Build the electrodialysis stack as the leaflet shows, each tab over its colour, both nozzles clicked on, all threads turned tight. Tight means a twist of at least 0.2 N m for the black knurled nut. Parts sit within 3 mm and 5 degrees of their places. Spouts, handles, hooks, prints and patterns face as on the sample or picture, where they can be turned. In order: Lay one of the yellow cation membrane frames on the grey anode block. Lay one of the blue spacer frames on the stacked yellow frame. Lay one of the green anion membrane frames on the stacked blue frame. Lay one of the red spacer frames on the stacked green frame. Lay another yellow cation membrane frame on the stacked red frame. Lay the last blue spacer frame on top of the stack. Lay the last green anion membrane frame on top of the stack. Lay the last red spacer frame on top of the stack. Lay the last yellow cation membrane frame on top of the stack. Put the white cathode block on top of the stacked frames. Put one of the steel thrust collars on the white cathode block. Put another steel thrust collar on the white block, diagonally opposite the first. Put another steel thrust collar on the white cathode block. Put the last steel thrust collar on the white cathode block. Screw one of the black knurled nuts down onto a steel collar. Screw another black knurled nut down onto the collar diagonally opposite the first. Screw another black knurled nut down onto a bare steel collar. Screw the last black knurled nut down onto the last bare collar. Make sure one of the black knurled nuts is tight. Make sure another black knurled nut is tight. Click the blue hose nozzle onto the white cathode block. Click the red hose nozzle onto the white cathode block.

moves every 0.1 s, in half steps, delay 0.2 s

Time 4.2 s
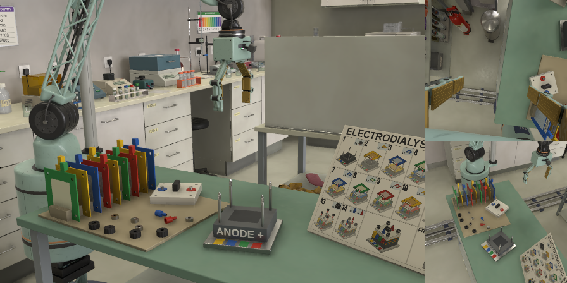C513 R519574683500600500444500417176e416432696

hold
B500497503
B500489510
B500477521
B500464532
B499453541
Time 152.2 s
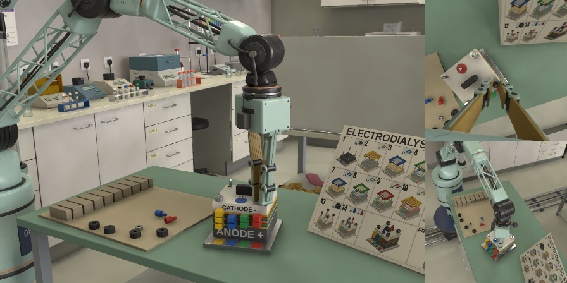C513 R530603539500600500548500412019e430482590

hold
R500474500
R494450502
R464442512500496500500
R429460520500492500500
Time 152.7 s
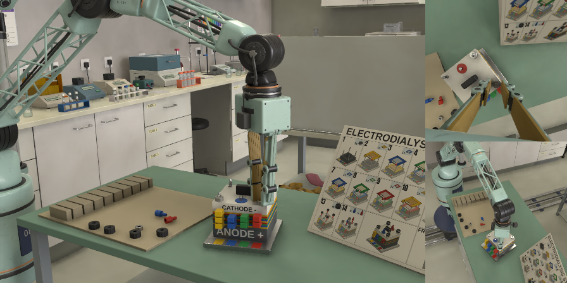C513 R530603539500600500548500412030e430481591

R402476528500488500500
R394486531500488500500
R391494535501486502500
R391496535501486504500
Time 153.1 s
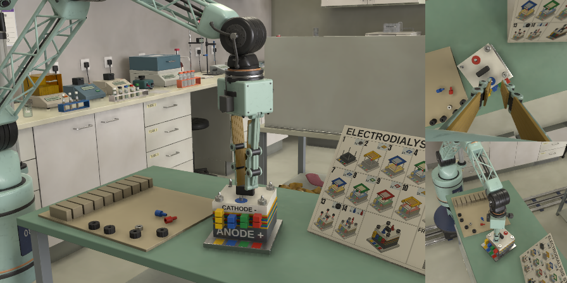C513 R518593542501600500552499415030e419468595

R391502535501486504500
R393510534501488504503
R394524531501488504500
R398534530502486506500
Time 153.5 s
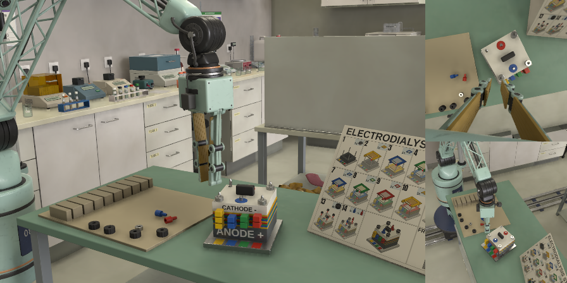C513 R498592548502600499559498420030e403453601

R402546530502486506500
R405550532501488504500
R406552529501488504500
R407552526501488504500
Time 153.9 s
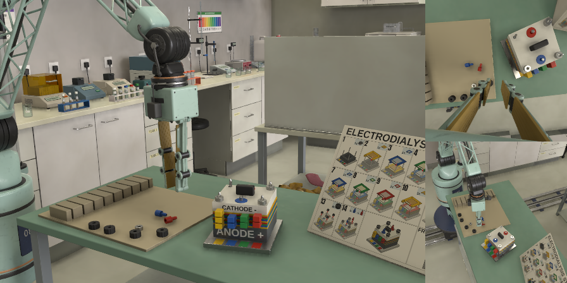C513 R474599555502600499568498426033e391445605

R421552523501488504500
R435554520501490504500
R462552512
R479550506
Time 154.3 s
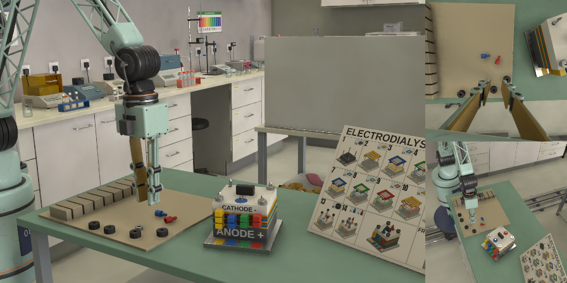C513 R456610561502600500574499432033e385441606

R493534503
R496516501
R500502500
hold
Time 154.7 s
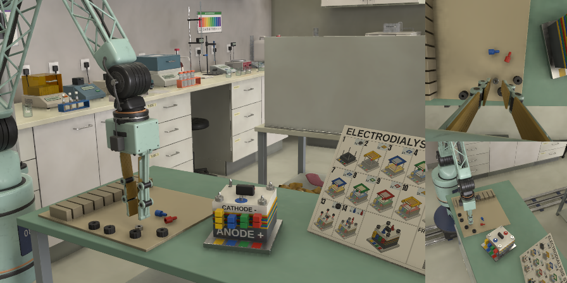C513 R450619562501600500575500434033e387443603

hold
hold
R500516500500500500497
R500534500
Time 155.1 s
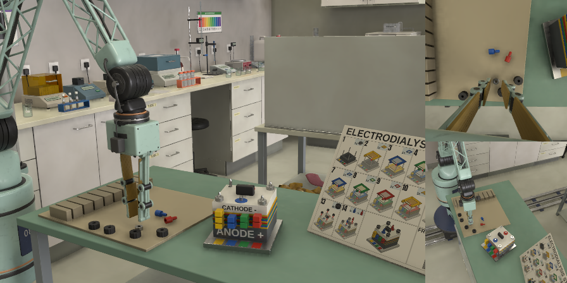C513 R450620562500600500575500434033e388444603

R502542499
R501534502
R501518502
R500508500
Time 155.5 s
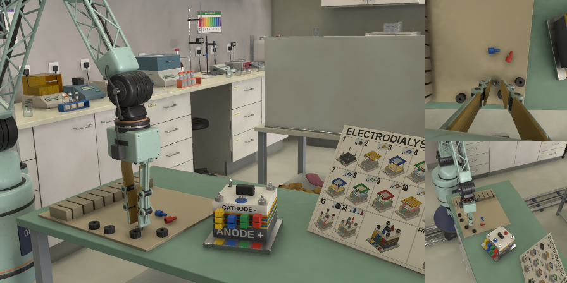C513 R450625562500600500575500434030e391446601

hold
R500500500500498500487
hold
R500500500500500500500
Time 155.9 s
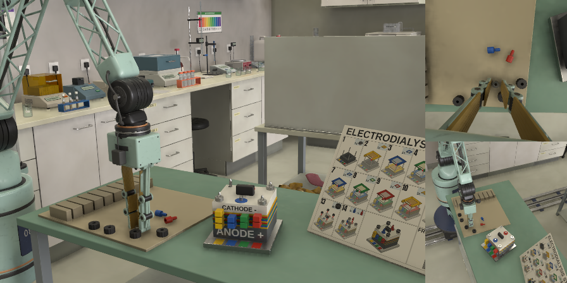C513 R450628562500600500575500434030e393447600

hold
hold
hold
R500500500500500500496
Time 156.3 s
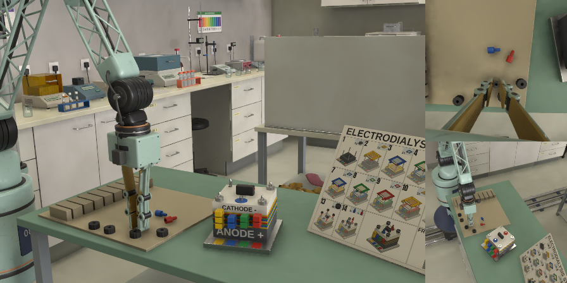C513 R450628563500600500575500434020e393447600

hold
hold
R502472499
R509444501
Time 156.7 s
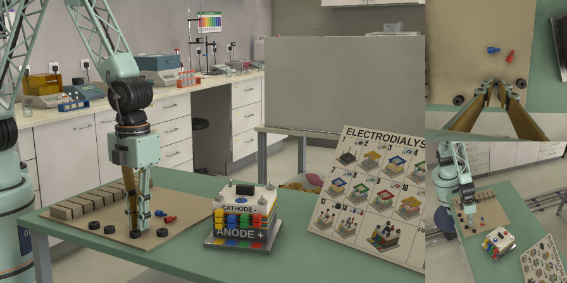C513 R450628563500600500575500434019e393447600

R533422507
R564424510
R584426513
R590426513
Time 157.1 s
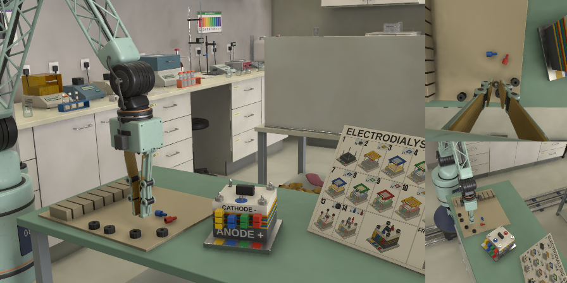C513 R454616563501600500575499434019e388443604

R593430514
R593432514
R597436515
R601444513
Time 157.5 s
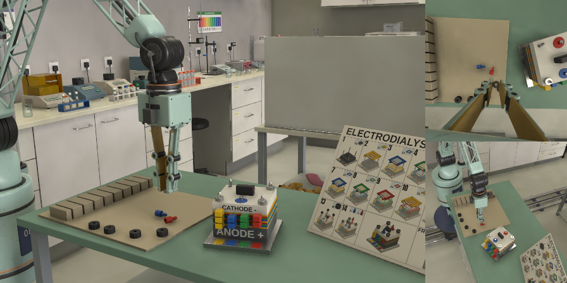C513 R472601566499600500575501434019e391443609

R606460516
R611476516
R609490517
R600504516
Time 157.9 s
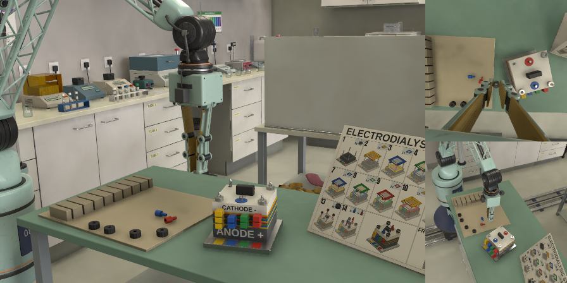C513 R493591569499600500575501434019e399447612

R573522511
R545536506
R520532503
R507516502
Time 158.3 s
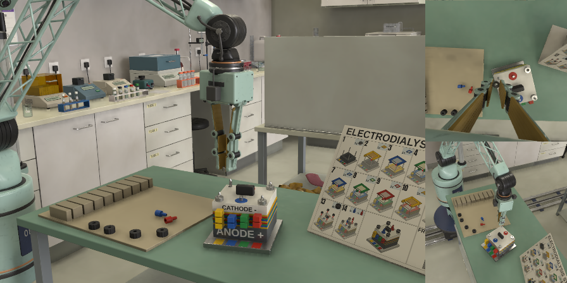C513 R510592572498600500575502434019e412456612

hold
R500500500
hold
hold
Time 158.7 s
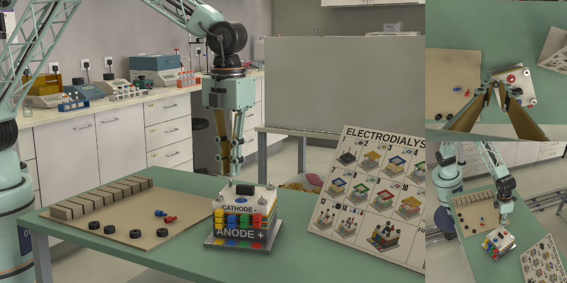C513 R512595573500600500575500434019e414457611

R499508503
R499516503
R501524502
R500524500
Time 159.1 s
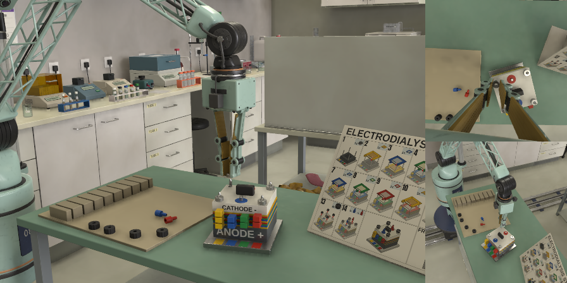C513 R512596573500600500575500434019e414458611

R500524500
R500522500
R500514500
hold
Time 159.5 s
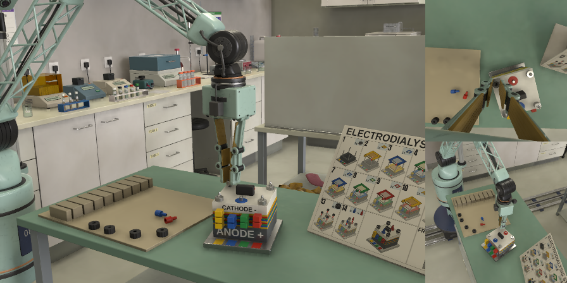C513 R512601573500600500575500434019e416459611

hold
R500500500
R500502500500500500511
hold
R500500500
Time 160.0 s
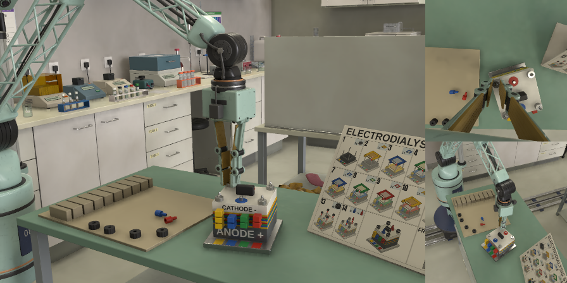C513 R512602573500600500575500434019e416460610

hold
hold
hold
R500476500
R495454498
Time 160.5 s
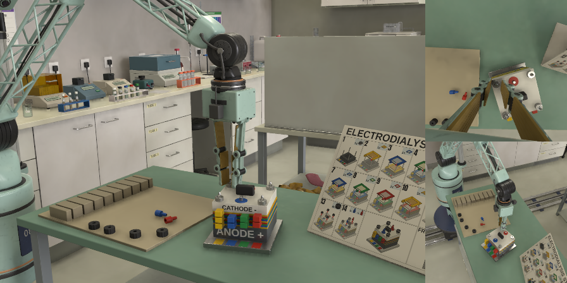C513 R512603573500600500575500434030e416460610

R470444488500502500500
R444456476500506500500
R421474466500508500500
R410488459500510500500
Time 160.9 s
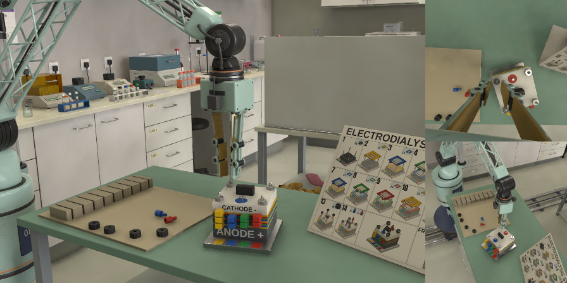C513 R511597573500600500575500434030e412456611

R405504457501510502500
R405516459501510502510
R411534463500510504500
R418552465500508504500
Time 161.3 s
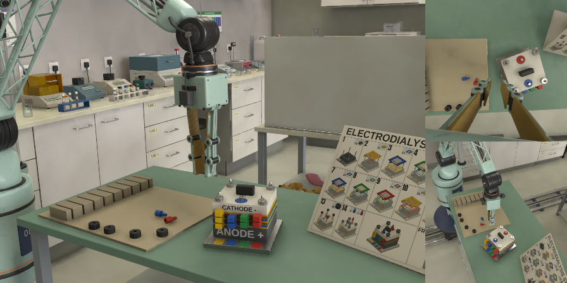C513 R492592564501600500571499429030e400448609

R428564467500508504500
R436568471499510503500
R449568479499508503500
R462564484499506503500
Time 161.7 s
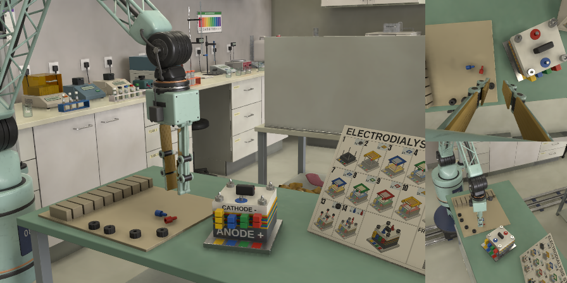C513 R477600557501600500567500426040e394446604

R478556491
R488548496
R496530500
R499514498
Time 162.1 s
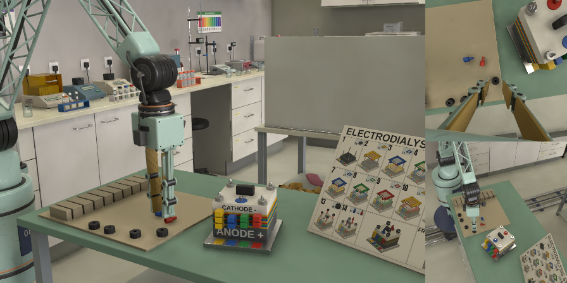C513 R467615553500600501562500422040e395449599

R500502500
hold
hold
R500500500
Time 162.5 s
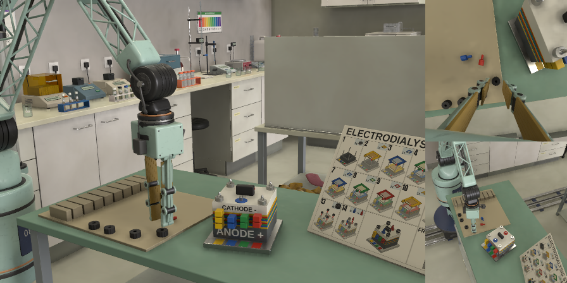C513 R466619553500600500563500422040e397451598

R500504500500500500497
R501518502
R501534502
R503540501
R500534500
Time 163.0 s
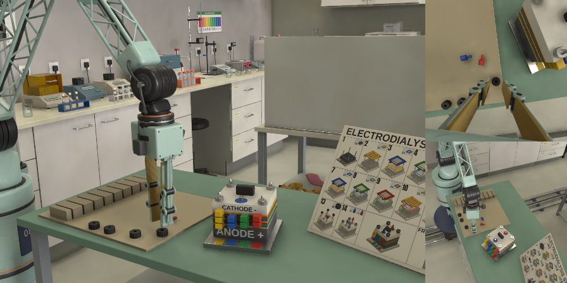C513 R466621553500600500563500422037e398451597

R498520501
R500508500
hold
R500500500499500498487
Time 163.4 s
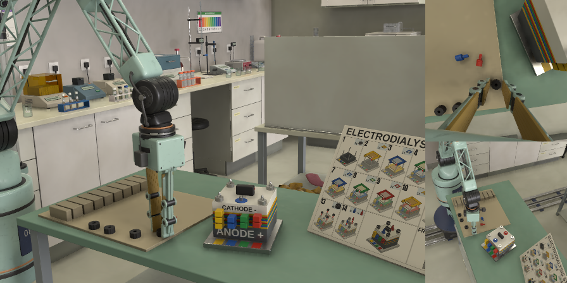C513 R466627553499600500563501422037e401454595

hold
hold
hold
hold
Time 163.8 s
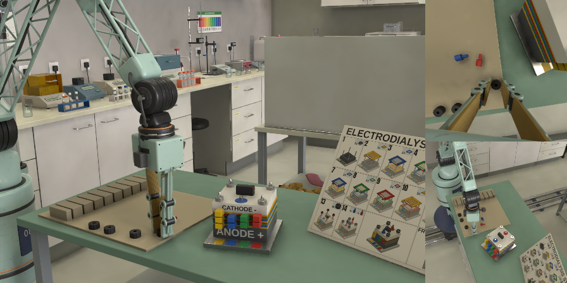C513 R467628553500600500563500422031e401454595

R500500500500500500494
hold
hold
R502474499
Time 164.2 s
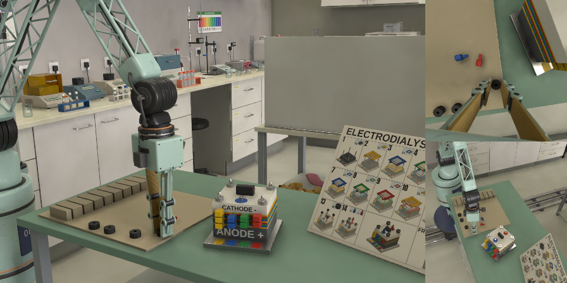C513 R466628553500600500563500422028e401454595

R504448499500498500500
R512430498501488502500
R526436496501476502500
R538440494501468502500
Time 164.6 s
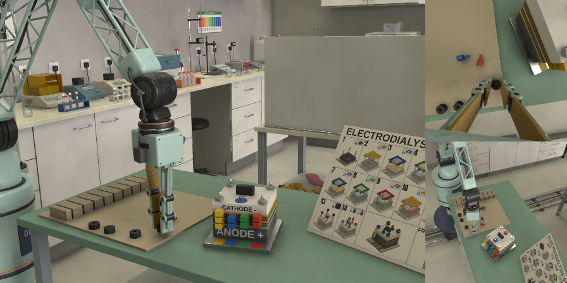C513 R467622553501600500563499422028e399452597

R542440493500464500500
R546440491500462500500
R546440491500462500500
R546446491500462500500
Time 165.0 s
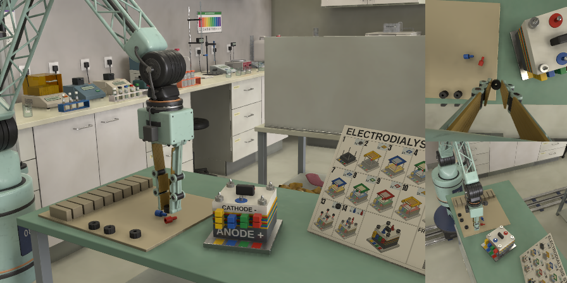C513 R473609552500600500577500437028e396449600

R542450493500460500500
R542456493499460498500
R540464493499462498500
R536474493501462497500
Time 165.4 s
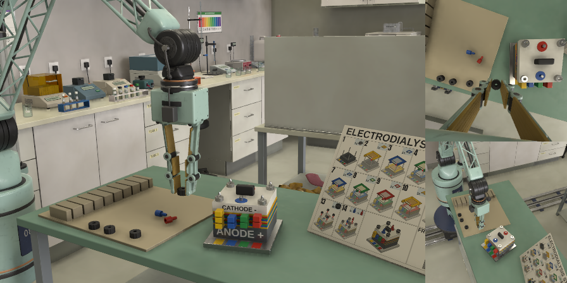C513 R483598550499600500592500460028e398450601

R532482494502462499500
R528486496500462500500
R528490496499462498500
R528492494499462498500
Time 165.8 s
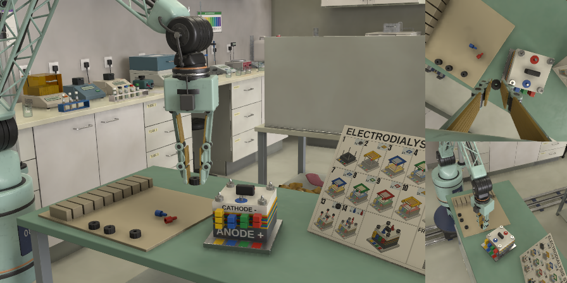C513 R490591549500600500599500487028e400451601

R528496494499462498500
R526498495500462500500
R524500495500462500500
R524502495499462498500
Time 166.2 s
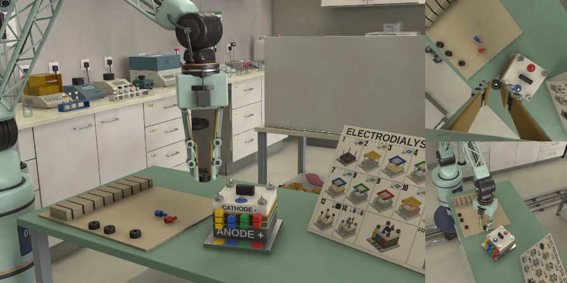C513 R496590548500600500599500515028e403454600

R520502497499462498500
R516502498499464498500
R515506499500468500500
R515520499500480500500
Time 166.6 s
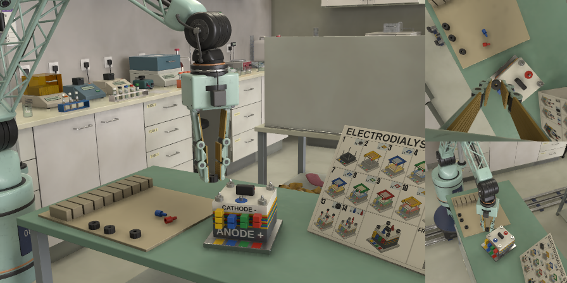C513 R500590547500600500591500541028e407456599

R516532496500492500500
R512528498499498498500
R506514498
hold
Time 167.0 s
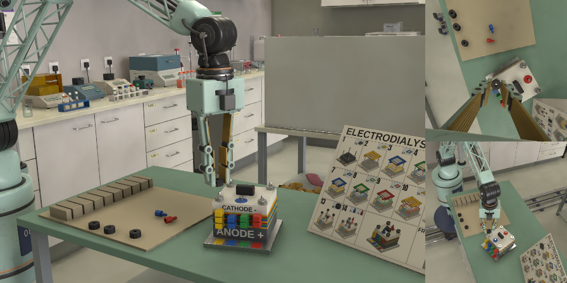C513 R503593547499600500583500555028e410459598

hold
R499506503
R499512503
R501514502
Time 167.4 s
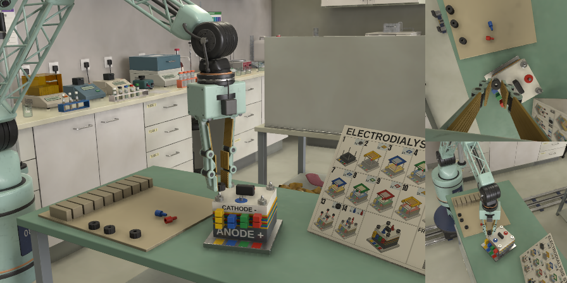C513 R504595546501600500583500555028e410460598

R501512502
R500512500
R500512500
R500508500
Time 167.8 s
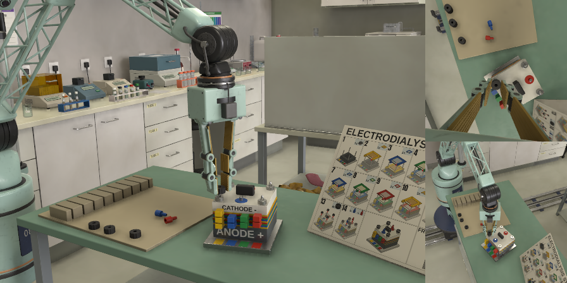C513 R504597547500600500583500555028e411460598

R500502500
hold
hold
R500500500500504500500
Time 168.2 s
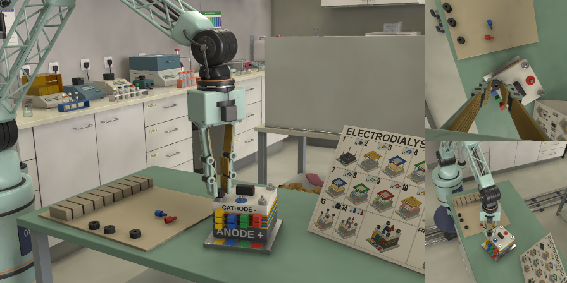C513 R504599547500600500583500555028e412461598

R500500500500514500500
R500500500500540500500
R500500500501566502500
R500500500500578500500
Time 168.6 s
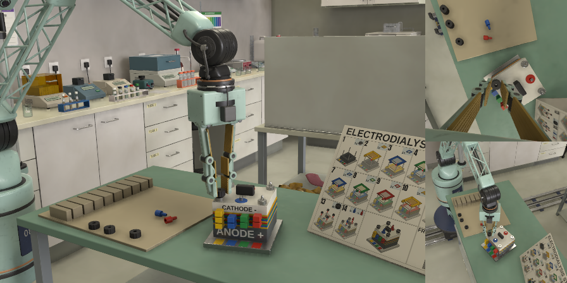C513 R504599547501600500585500552028e412460598

R500500500500580500500
R500500500500580500500
R500500500500580500500
R500500500500580500500
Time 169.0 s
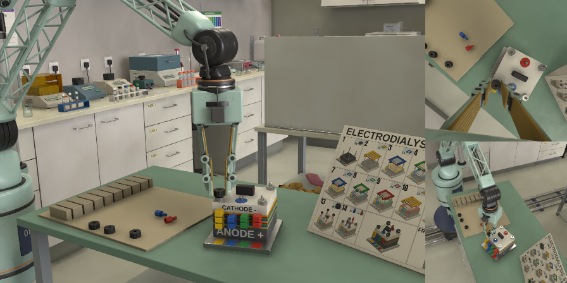C513 R504599547500600500600500503028e412461598

R500500500500580500500
R500500500500582500500
R500500500500582500500
R500500500500580500500
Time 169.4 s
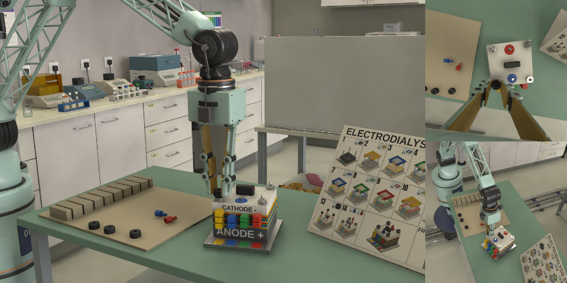C513 R504599547500600499581500442028e412461598

R500502500500580500500
R500500500500580500500
R500500500500582500500
R500500500500582500500
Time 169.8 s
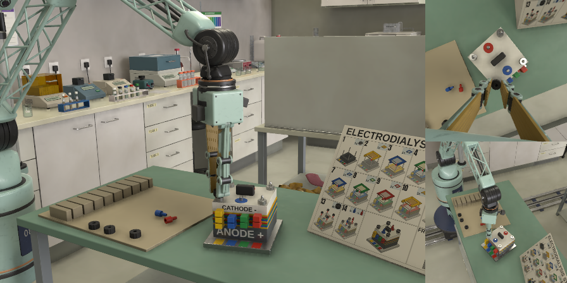C513 R504599547500600500535500406028e412461598

R500500500499580498500
R500500500500580500500
R500500500500580500500
R500500500500582500500
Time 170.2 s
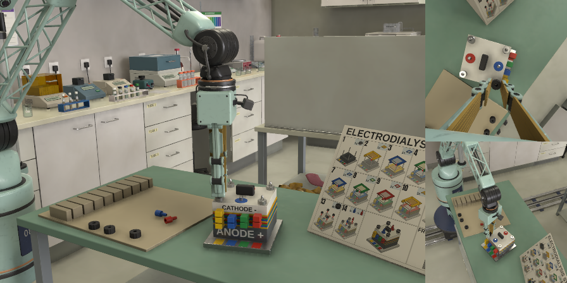C513 R504599547500600500478500402028e412461598

R500500500499582498500
R500500500500582500500
R500500500500580500500
R500500500500580500500
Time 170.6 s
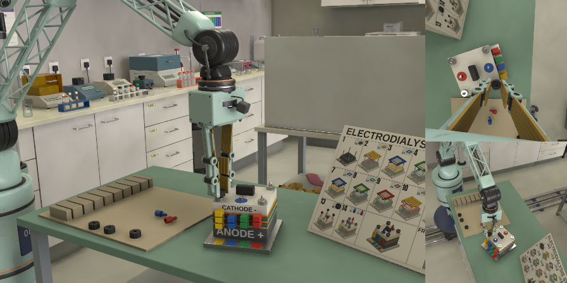C513 R504599547500600500428500431028e412461597

R500500500500582500500
R500500500500582500500
R500502500500580500500
R500500500500580500500
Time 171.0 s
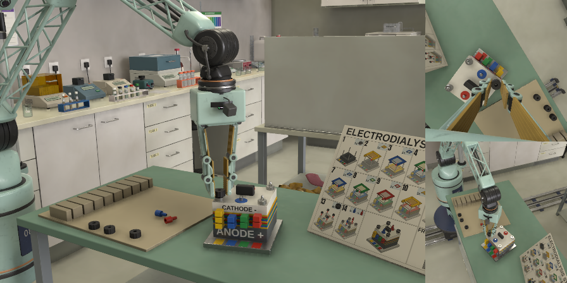C513 R504599547500600500402500483028e412461597

R500500500500582500500
R500500500500582500500
R500500500500582500500
R500500500500580500500
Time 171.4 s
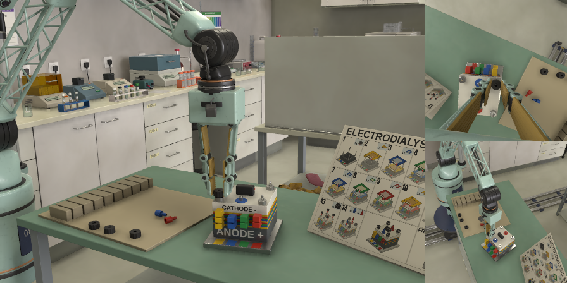C513 R504599547500600500408500540028e412461597

R500500500500580500500
R500500500500580500500
R500500500500582500500
R500500500500582500500
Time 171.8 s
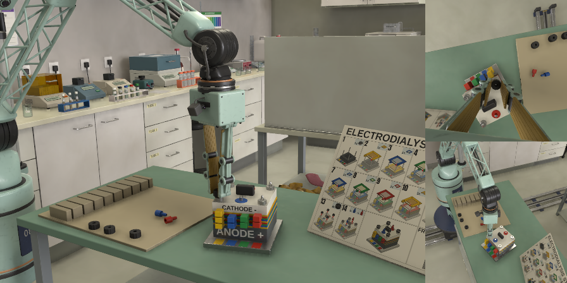C513 R504599547500600500439500580028e412461597

R500500500500582500500
R500500500500580500500
R500500500500576500500
R500500500500548500500
